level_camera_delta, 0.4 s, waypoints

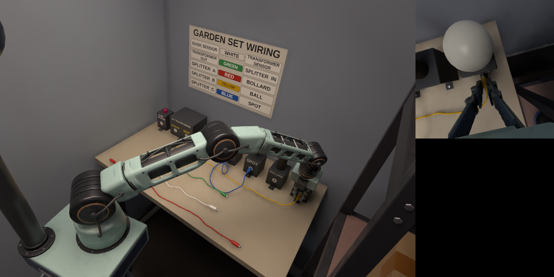R 424 799 692, 16 96 21, 81 0 -59, 12. Base. Camera 857, 3 60 80, 100 -6 0

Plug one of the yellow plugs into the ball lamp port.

R505499510501500499488 B500500500
